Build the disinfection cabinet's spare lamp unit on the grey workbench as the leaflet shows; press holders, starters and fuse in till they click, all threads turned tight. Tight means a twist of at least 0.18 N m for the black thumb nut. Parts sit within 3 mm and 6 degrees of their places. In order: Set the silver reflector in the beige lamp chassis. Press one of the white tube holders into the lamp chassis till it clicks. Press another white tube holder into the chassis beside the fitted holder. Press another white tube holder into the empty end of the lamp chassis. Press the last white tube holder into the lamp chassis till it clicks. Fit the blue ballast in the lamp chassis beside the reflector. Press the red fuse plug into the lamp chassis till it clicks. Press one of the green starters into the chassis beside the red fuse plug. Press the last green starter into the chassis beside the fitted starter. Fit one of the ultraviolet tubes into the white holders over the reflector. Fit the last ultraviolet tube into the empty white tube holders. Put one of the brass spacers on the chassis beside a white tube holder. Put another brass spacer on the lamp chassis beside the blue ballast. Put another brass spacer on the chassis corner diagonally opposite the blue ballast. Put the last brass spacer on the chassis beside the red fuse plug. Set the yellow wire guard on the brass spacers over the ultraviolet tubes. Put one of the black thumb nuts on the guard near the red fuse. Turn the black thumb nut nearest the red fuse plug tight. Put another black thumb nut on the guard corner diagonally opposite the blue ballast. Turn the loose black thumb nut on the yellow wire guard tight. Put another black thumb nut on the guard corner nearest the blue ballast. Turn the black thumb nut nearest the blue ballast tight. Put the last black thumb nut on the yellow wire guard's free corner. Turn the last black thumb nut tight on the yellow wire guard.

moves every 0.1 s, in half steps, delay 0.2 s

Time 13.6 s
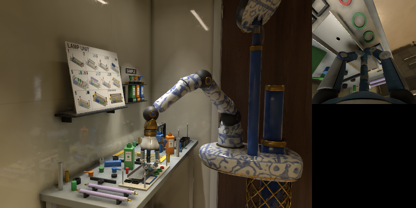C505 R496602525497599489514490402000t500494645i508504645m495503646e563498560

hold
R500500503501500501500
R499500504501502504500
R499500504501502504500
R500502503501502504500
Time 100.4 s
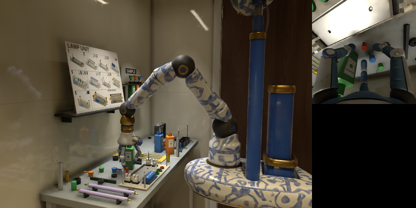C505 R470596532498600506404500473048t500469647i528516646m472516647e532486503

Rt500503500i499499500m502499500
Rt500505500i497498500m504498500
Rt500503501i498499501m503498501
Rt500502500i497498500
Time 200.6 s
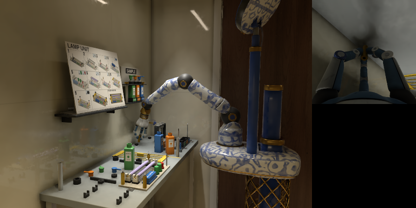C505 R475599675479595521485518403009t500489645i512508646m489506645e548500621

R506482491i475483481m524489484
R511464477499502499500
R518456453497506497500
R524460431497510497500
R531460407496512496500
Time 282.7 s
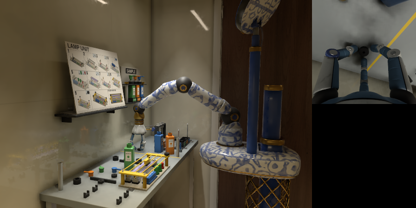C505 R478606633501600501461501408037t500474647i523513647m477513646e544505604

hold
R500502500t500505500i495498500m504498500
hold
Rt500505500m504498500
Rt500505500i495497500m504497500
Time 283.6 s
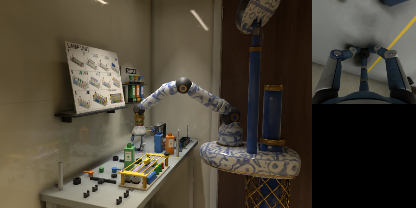C505 R478607633501600501461501408023t500482647i517510647m482510647e544506604

Rt500510495i486492493m513492493
Rt500514493i482490490m518490490
hold
R500500500
hold
R500496500
R500492500
R500488500
R500488500
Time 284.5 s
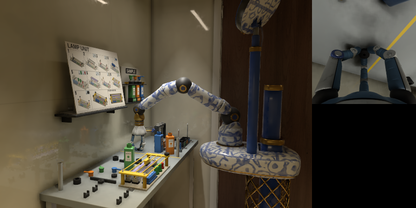C505 R478607633501600501461501408020t500483646i516509646m483510646e544506604

R500486500
R501488501
hold
hold
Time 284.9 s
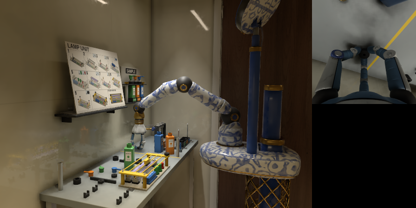C505 R478604633501600501461501408020t500483646i516509646m483510646e544505604

hold
R501482493501498501500
R506466480501492504500
R517462455504482507500
R528472429507472507500
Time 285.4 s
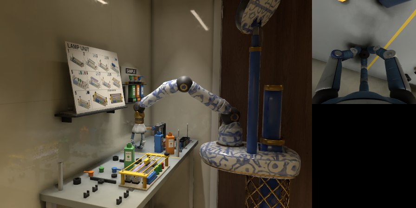C505 R478603632501600501461501408020t500483646i516509646m483510646e545503604

R534476407510462507500e554452443
R536476392509454506500i483493491m517490490e556456443
R535476385508448503500
R532474385507446499500
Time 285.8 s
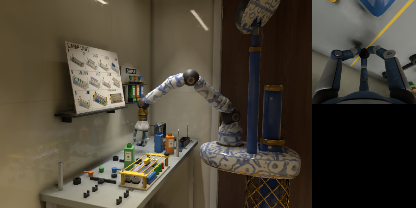C505 R482597619494600505479504402020t500483646i516509646m483510646e554494596

R527470385504442493500
R524468385500436489500
R521468388497436486500
R518468391497436486500e506504480
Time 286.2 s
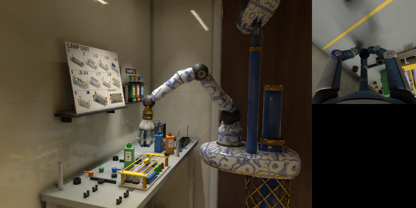C505 R489591595492599507519509402020t500483646i515509646m483510646e564487588

R514472401497442489500e503506480
R512484417494450492500e499508484
R508508446494468494500
R506526472497484497500
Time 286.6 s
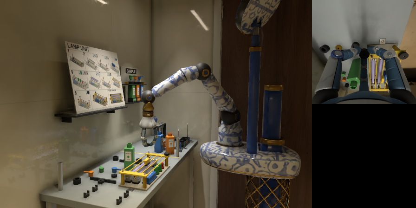C505 R493584572499600504561504421020t500483646i515509646m483510646e566487584

R501522490499494499500
hold
hold
hold
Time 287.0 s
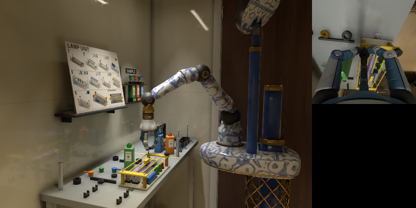C505 R494588564502600502573500432020t500483646i515509646m483510646e565489582

R500502500499500501500
R503506500497500503500
R503508500
R501508501
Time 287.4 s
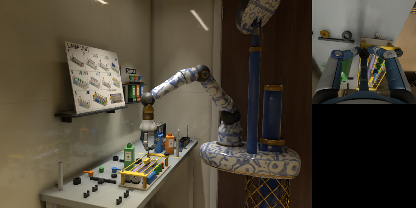C505 R494588564501600501573500432020t500483646i515509646m483510646e565489582

R500508500
R500510500
hold
hold
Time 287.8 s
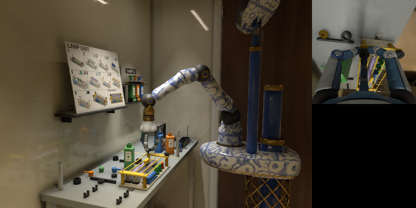C505 R494590564500600501573500432020t500483646i515509646m483510646e565489582

hold
R500502500
R500506500500508500500
R500506500500548500500
R500502500500592500500
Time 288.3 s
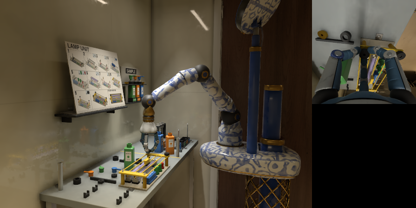C505 R494591564500600501573500432020t500483646i515509646m483510646e564490582

R500500500500616500500e511508469
R500500497500620500500
R500500497500620500500
R499500499500620500500
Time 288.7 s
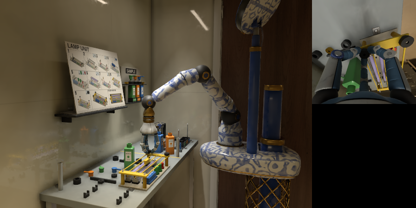C505 R495591564500600500526500404020t500484646i516509646m484510646e566491578

R499500499501620499500e508514463
R499502499501618499500
R499502499500620500500
R497500500500620500500e508518469
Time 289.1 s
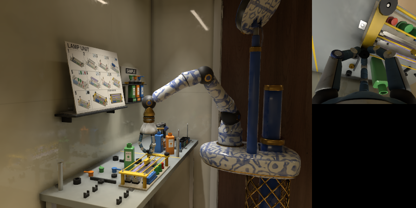C505 R495591564500600501443501418020t500483646i516508646m484510646e568493572

R497500500500618500500
R497502500501620501500
R499502501500622500500e507524467
R499502501501620499500
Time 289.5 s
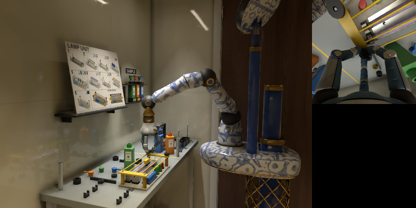C505 R495591564501600501401501490020t500483646i516508646m484510646e569496565

R499502501501618499500
R499502501500620500500
R500502503500620500500e506528469
R500502503501620499500
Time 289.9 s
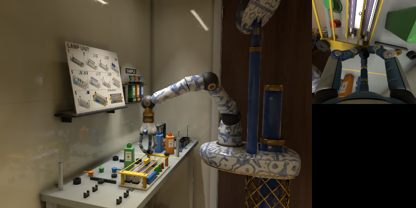C505 R494591564501600501428500570020t500483646i516508646m484510646e571501559

R500502503501620499500t499513494i482495491m516490491
R500502503501620499500
R500502503501620499500e506530475
R503502503501620499500
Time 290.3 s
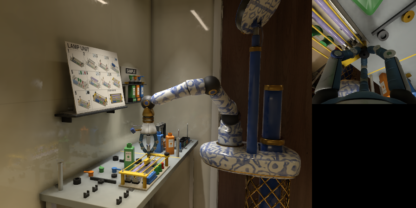C505 R494591564501600500507500600020t500483646i516508646m484510646e572506553

R503502503501618499500
R501502501501618499500e503530480
R503500500501620499500
R503500500501612499500
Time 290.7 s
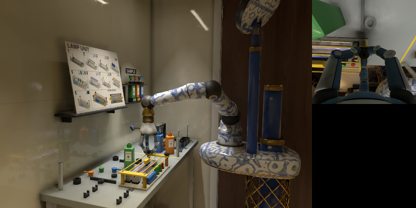C505 R494591564500600500581500559020t500483646i515509646m483509646e572511549

R503502500501572499500e500520489
R503502500500528500500
hold
hold
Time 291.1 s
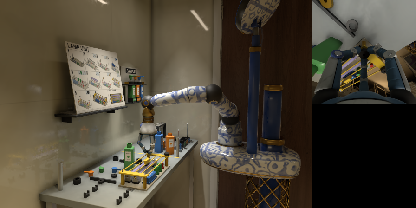C505 R494591564500600501599500490020t500483646i515509646m483509646e573516546

R501502499501502499500t499510495i487495494m513492493
Rt500503498i496498498m505497498
R501500499499492499500t500499500i501500500m499500500
R501500499499474499500t500499500i501501500m499501500
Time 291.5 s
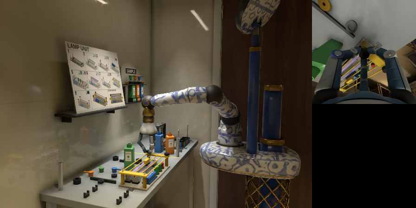C505 R494591564500600501599500486020t500483646i515509646m483509646e573517546

R500502500500436500500t500499500i501501500m498501500
R501502499500402500500t500498500i501502500m498502500e499482510
R501500501500386500500t500496500i503502500m497502500
R500498500499384501500
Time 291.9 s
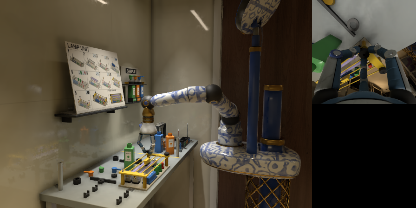C505 R494591564500600501600500507024t500480646i517510646m482510646e573515547

R500498500499384501500t500497500m499501500e499474518
R500498500500382500500i502501500
R500500500500382500500t500499500
R500498500497384500500t500499500m499501500e496474521
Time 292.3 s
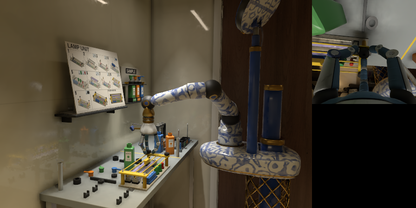C505 R494591564500600501562499579031t500477646i520512646m479512646e572510550

R501498501497384500500
R501500501500384500500
R500498500500384500500
R500498500499384501500i501500500e496478524
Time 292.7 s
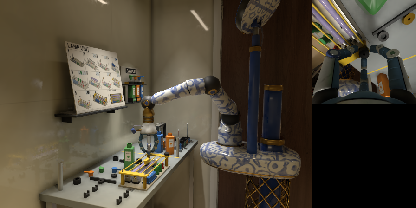C505 R494591564501600501481500598033t500475646i521512646m479512646e571505555

R500498500499382501500
R500498500500382500500
R500498500500384500500
R500500500500384500500e493484527
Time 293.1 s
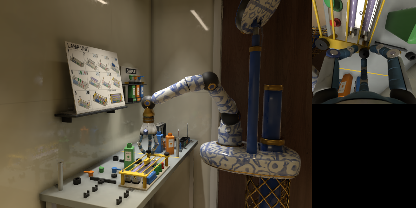C505 R494591564500600501414500550034t500475646i522512646m478513646e571499560

R500498500500382500500
R500498500500384500500
R500498500499384499500e492486528
R500500500499384499500
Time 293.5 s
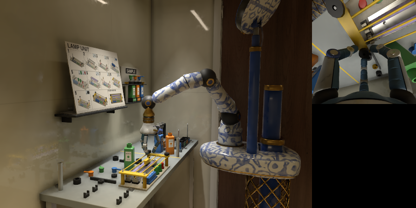C505 R494591564500600502405501468034t500475646i522513646m478513646e569495566

R500500500499382501500
R500498503499382501500
R501498501500384500500e492490525
R500498500500384500500
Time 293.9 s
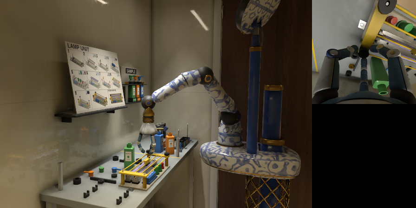C505 R494591564500600501461501408034t500475646i522513646m478513646e567492573

R500500500500382500500
R500500500500382500500
R500498500500384500500e493496524
R500498500500392500500
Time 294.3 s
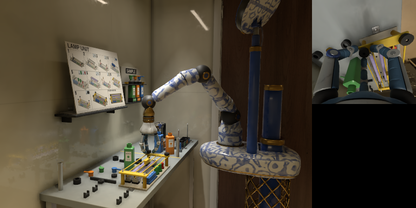C505 R494591564500600501544501410034t500475646i522512646m478513646e565490579

R500498500500430500500
hold
hold
hold
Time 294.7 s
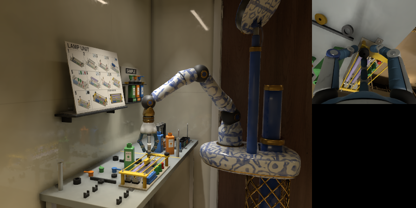C505 R494591564500600501592500462034t500475646i522512646m478513646e563490584

Rt500505500i496498500m503498500
hold
hold
Rt500505500i496498500m503498500
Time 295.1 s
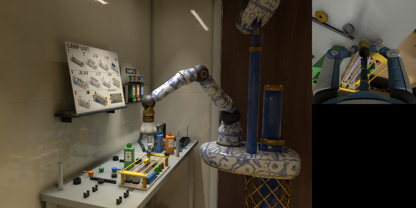C505 R494591564500600501593500463031t500478646i521512646m479512646e563490584

Rt500505500i496498500m503498500
Ri499499500m503498500
Rt500501499m500500501
Rt500506497i493495496m506496497
Rt500511494i486491492m513493493
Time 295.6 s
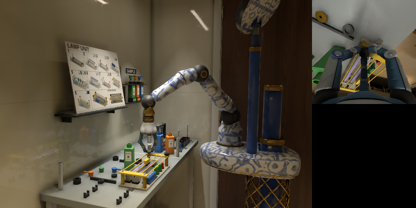C505 R494591564500600501593500463024t500482647i518511647m482510647e563490584

Rt500515493i481489490m517490490
R500500500500524500500i483490491
R500500500500570500500
R500500500500604500500t500512495i486491493m513492494e511504472
R501500499500616500500t500510496i488492494m511493495
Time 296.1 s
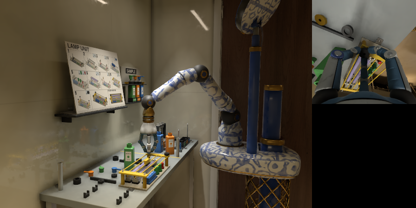C505 R494591564501600501587500451020t500483646i516510646m484510646e563490584

R501500499500618500500t500512495i486491493m512491494
R500500500500620500500t500514493i484491491m514491492
R500502500500618500500i483491491m514490492e511510469
R501502499500618500500
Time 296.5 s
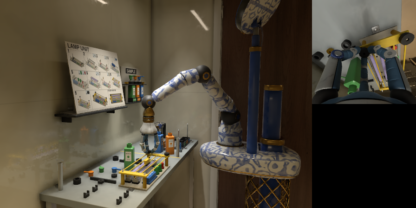C505 R494591564500600501522501402021t500483647i517509646m484510646e565491578

R501500499500618500500
R500502500500618500500e510514467
R500502500500618500500
R500502500501618499500
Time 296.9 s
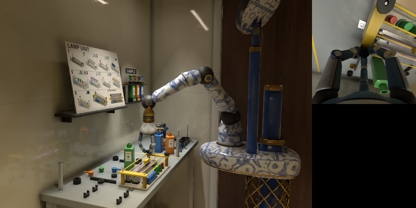C505 R494591564500600501440501420020t500483646i516509646m484509646e568493572

R500502500501618499500e507520467
R500502500500616500500
R500502500500616500500
R500502500500618500500e507524467
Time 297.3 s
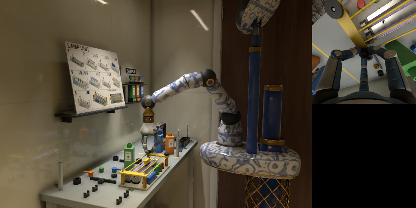C505 R494591564501600501400501493020t500483646i516509646m484509646e569496565

R500502500500618500500
R500502500501618499500
R499504501501618499500
R499504501503618500500e504528470
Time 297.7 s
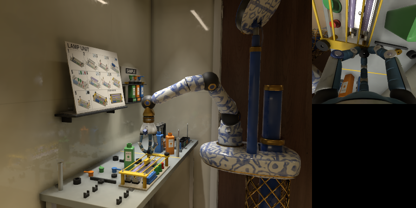C505 R495591564500600501429500570020t500483646i516510646m484509646e571500559

R500502500501618501500m515489491
R499504501500618500500e504530473
R500504503500620500500
R500504500501620499500
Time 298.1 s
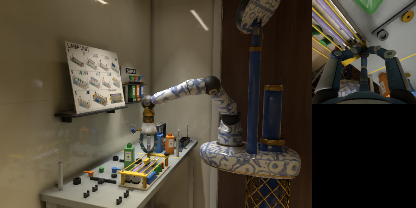C505 R494591564500600501506499600020t500483646i516510646m484509646e572505554

R500504500501618499500e501530479
R500504503501618499500
R500504503501618499500i485489491e500532480
R500504503501618499500
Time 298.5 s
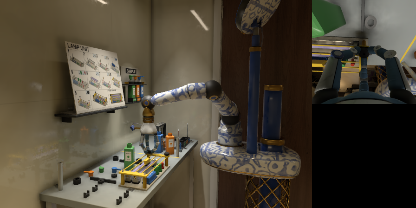C505 R494591564500600501580499560020t500483646i516510646m484509646e573511549

R501504501501592499500
R501504501500548500500
hold
hold
